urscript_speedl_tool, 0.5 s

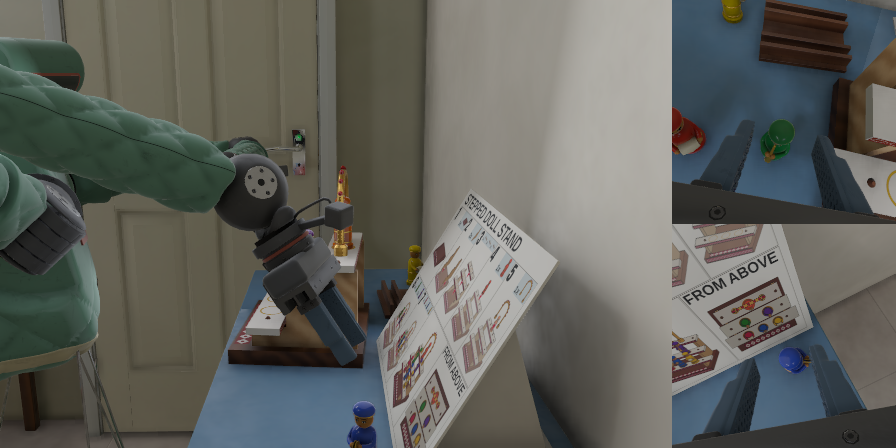R 13 302 708, 54 83 -13, -24 0 -97, 44. L -82 344 1331, 70 72 -5, -7 0 -100, 51. Camera 468, 0 22 98, 100 1 0

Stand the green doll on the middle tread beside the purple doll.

speedl(in_tool([0.000, 0.000, 0.000, 0.00, 0.00, 0.00]), a=5) # right
rq_move(153) # right
speedl(in_tool([-0.015, 0.001, 0.054, 0.02, 0.00, -0.02]), a=5) # left
rq_move(138) # left
